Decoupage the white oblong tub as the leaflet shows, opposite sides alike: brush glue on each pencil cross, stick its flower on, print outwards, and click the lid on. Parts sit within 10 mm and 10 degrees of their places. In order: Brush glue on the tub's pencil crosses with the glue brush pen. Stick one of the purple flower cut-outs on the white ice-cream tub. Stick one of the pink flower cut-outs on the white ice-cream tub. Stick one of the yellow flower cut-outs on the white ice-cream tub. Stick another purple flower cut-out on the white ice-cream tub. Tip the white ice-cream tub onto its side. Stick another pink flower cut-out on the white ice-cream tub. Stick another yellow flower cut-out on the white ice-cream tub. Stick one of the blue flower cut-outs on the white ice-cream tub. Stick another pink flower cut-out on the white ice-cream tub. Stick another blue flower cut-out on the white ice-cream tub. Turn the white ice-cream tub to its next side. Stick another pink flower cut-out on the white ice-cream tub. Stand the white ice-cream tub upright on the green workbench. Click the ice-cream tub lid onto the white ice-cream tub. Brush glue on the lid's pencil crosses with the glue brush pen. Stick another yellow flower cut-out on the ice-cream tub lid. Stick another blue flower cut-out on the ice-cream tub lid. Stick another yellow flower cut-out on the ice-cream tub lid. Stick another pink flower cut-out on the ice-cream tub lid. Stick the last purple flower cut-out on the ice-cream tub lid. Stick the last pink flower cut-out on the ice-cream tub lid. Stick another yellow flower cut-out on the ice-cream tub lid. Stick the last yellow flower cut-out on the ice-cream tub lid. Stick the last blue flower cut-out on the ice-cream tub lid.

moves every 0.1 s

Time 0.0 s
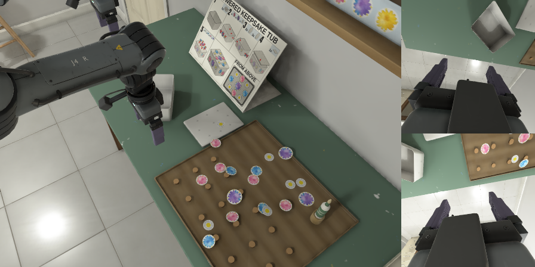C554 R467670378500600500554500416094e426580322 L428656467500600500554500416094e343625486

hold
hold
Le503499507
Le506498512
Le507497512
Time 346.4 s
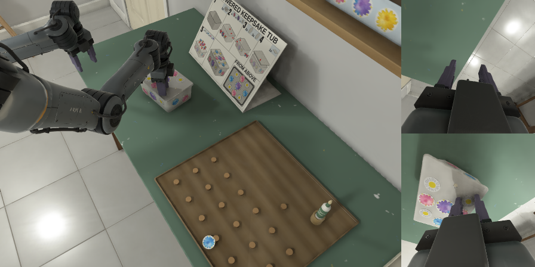C554 R467710454500600500487500401031e442639369 L395696474500600500437501422055e331650423

hold
hold
hold
hold
R500499500
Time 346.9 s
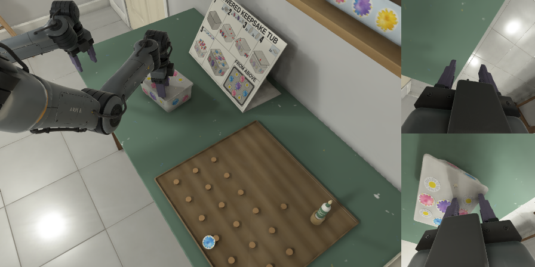C554 R467710454500600500487500401048e442639369 L395696474500600500437501422055e331650423

R500498497
R498498485
R496500475
R497505481
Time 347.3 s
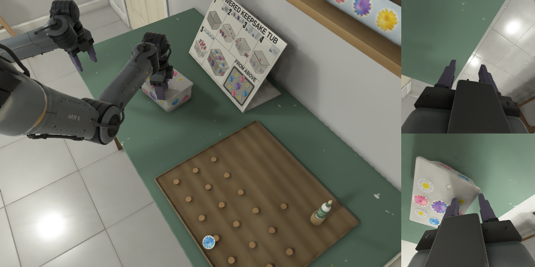C554 R466710448500600500487500401048e440643362 L395696474501600500437501422055e331650423

R499506494
R500503501
hold
R499498499
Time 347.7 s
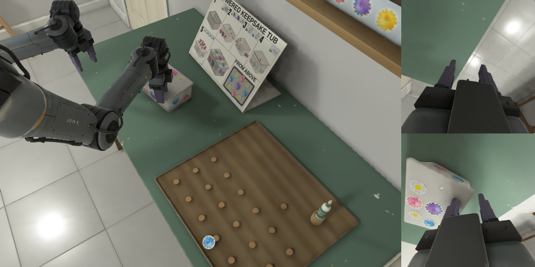C554 R466711447500600501487501401048e440644361 L395696474500600501437501422055e331650423

R500493497499499500500
R504486488499497499500
R508484475498494498500
R512494459496492498500
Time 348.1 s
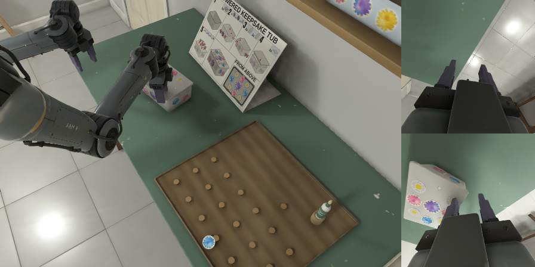C554 R467705441502600499492499400048e440647355 L395696474500600500437501422055e331650423

R516505447496492498500
R518509442496492498500
R519510441496492497500
R519510442496492497500
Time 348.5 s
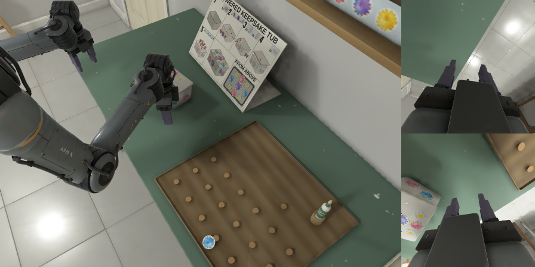C554 R475708417506600494504493400048e439653336 L395696473500600500437501422055e331650423

R518510442496492498500
R518509442496492498500
R518508441496491497500
R519507442496491497500
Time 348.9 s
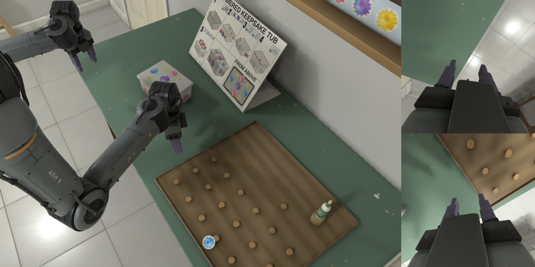C554 R483712390511599489517487402048e437654315 L395696474500600500437501422055e331650423

R519506443497491498500
R518505443499491499500
R517505443501491500500
R517504443503491501500
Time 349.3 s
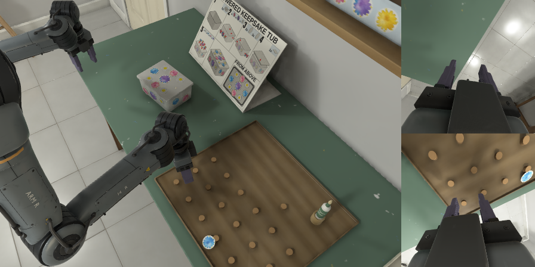C554 R491715364514598490531486406048e428652300 L395696473501600500437501422055e331650423

R517502444503490501500
R518501445503490500500e469498506
R519500444503490500500e476501518
R518500443503490500500e484504528
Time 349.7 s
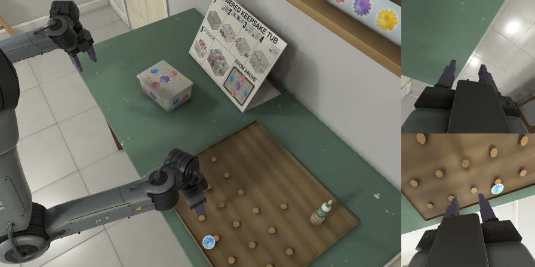C554 R498715342514599497544491411048e413651303 L395696473501600500437501422055e331650423

R516502446503490501500e497505531
R513509459502493501500e508503515
R511514473501496500500
R506509485500498500500
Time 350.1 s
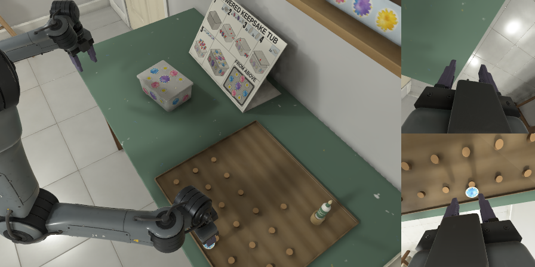C554 R505719321513599503556496417048e415653310 L395696474501600500437501422055e331650423

R502503494
R501500501
hold
hold
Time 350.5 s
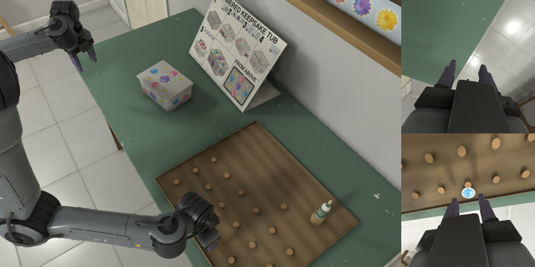C554 R506720320513599503556496417048e415653309 L395696474500600500437501422055e331650423

hold
R501508500501506500500
R503516500502511500500
R503517500502511500500
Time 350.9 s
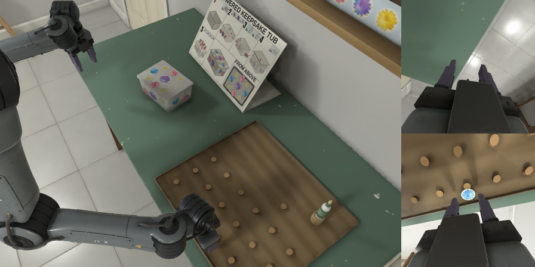C554 R506722320513599503551496414048e416652307 L395696474500600501437501422055e331650423

R502516500501508500500
R502514501501504500500
R501511500
R501505501
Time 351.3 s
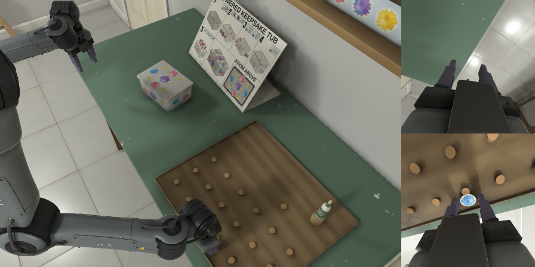C554 R507729320513599504542498409048e417652304 L395696473500600500437501422055e331650423

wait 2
R500500500
R500500500500500500486
hold
R500500500
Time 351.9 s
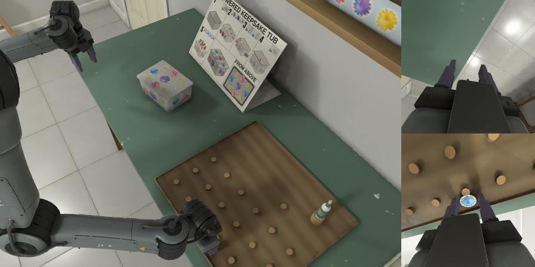C554 R507730320513599504542498409048e417652304 L395696473500600500437501422055e331650423

hold
hold
hold
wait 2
R499490500
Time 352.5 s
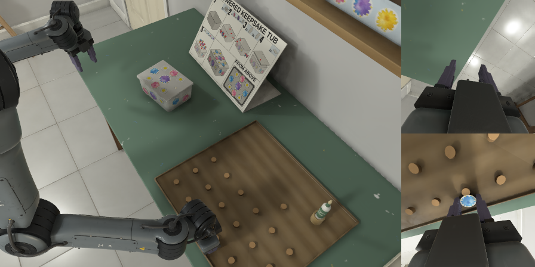C554 R507730320513599504542498409037e417652304 L395696474500600500437501422055e331650423

R497480502
R492478516500500501500
R487481533499499502500
R484487548499498502500
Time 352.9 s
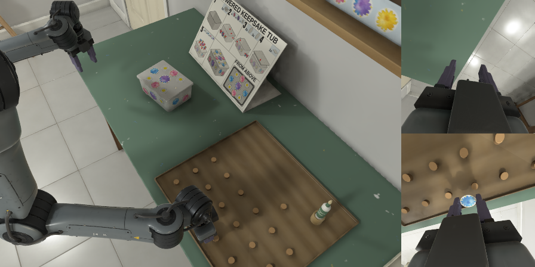C554 R504721327512599504543498410037e413653311 L395696473500600500437501422055e331650423

R483494557500498502500
R483497559500499502500
R483497560500498502500
R483496561500498502500
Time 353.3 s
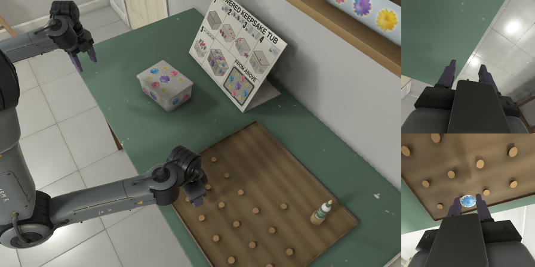C554 R496718353509600503545499411037e415653308 L395696473500600500437501422055e331650423

R484495562500498502500
R484493561500498502500
R485492561500498503500
R487491561
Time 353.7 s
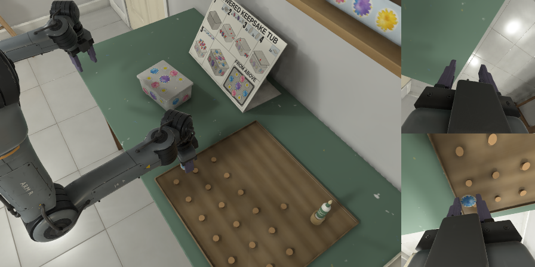C554 R489716381506600503548500412037e425654315 L395696473500600501437501422055e331650423

R488489561500498502500
R488488560
R489487561500498501500
R491486561500498501500
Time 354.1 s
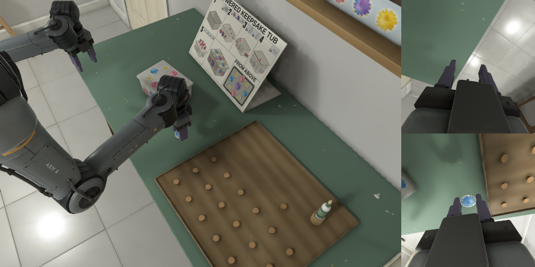C554 R484711408504600502550500413037e435654330 L395696473500600501437501422055e331650423

R491484561500498502500
R491483560
R492483560499499501500
R492484559499498501500
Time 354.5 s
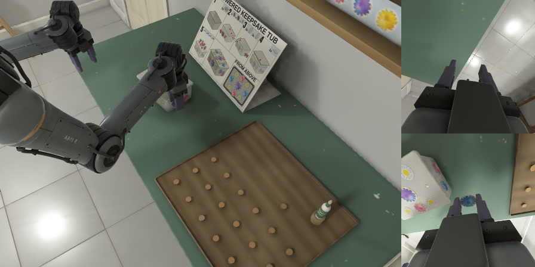C554 R480703435501600501552500414037e443647352 L395696473500600501437501422055e331650423

R493485558500498501500
R494492547500499501500
R495499535
R497502517
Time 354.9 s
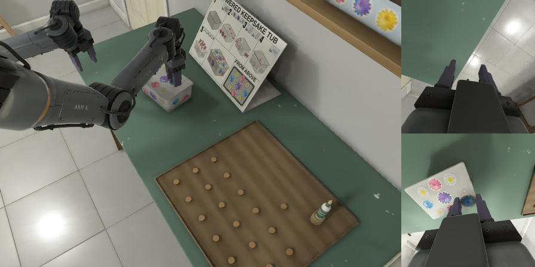C554 R477700457500600500553500415037e448635372 L395696474500600501437501422055e331650423

R499501504
R500501499
hold
R500502501500499500500
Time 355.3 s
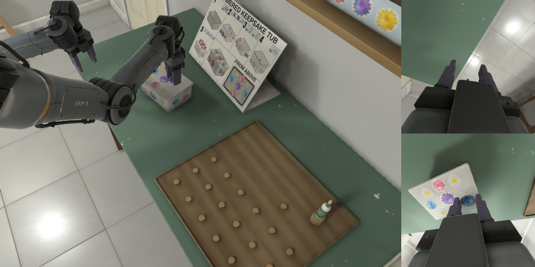C554 R477700458500600500553500415037e448634373 L395696473500600500437501422055e331650423

R501510501
R501518501
R500519501
R500516502
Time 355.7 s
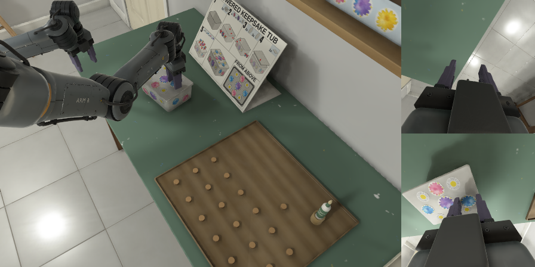C554 R477706458500600500554500416037e449633374 L395696473500600500437501422055e331650423

R500513501
R500510500
hold
hold
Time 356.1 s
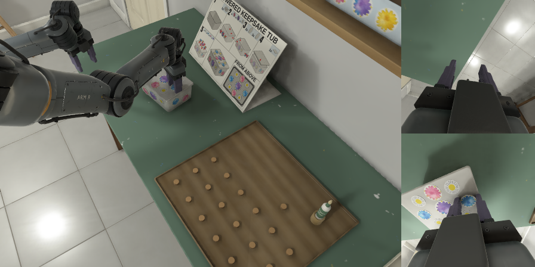C554 R477711458500600500554500416037e450631376 L395696473500600500437501422055e331650423

hold
hold
R500500500500500500519
hold
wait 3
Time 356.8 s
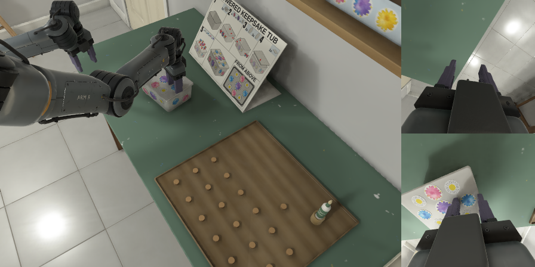C554 R477711458500600500554500416051e450631376 L395696474500600500437501422055e331650423

hold
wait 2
R500499500
R500497500
R504497494
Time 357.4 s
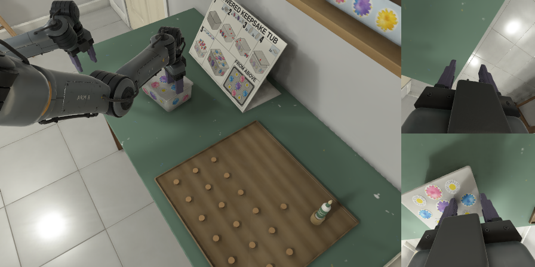C554 R477710458500600500554500416056e449632375 L395696474500600500437501422055e331650423

R512499483
R513503481
R507505490
R501504499
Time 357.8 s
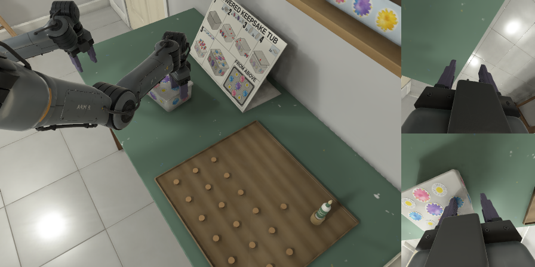C554 R481711452500600500554500416056e450636370 L395696473501600500437501422055e331650423

R499503501
R499500499
R499496499
R498486498
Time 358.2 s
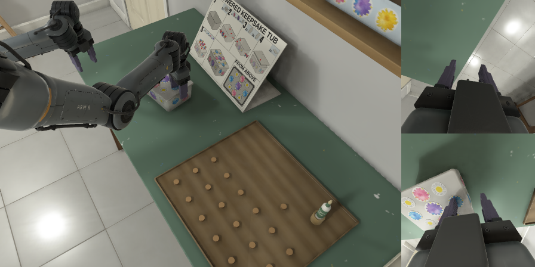C554 R481710453500600500554500416056e450636370 L395696473500600500437501422055e331650423

R495473495500501500500
R487466488500501501500
R476465479
R473468475
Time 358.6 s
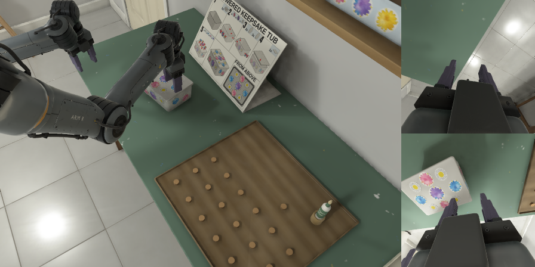C554 R475696447499600501553501416056e443643362 L395696474501600500437501422055e331650423

R477473478
R485482486499499499500
R493492495
hold
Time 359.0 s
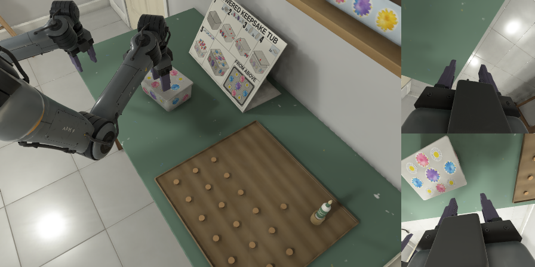C554 R468688441501600501554500416056e438646356 L395696473500600500437501422055e331650423

R500500500
hold
hold
hold
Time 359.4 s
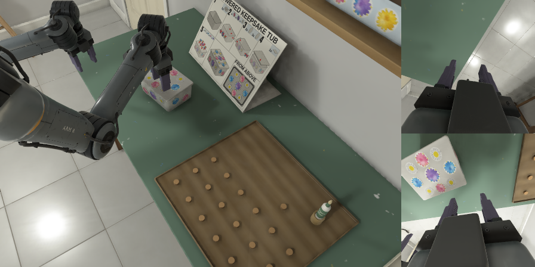C554 R468688441500600500554500416056e438646357 L395696473500600500437501422055e331650423

hold
hold
hold
hold
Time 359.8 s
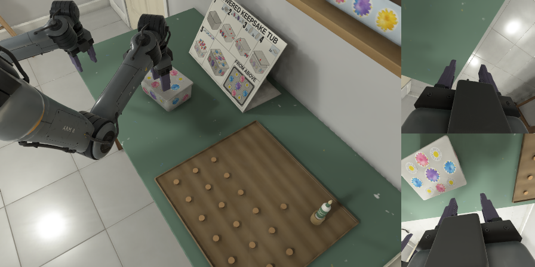C554 R468688441500600500554500416056e438646357 L395696474500600500437501422055e331650423

done
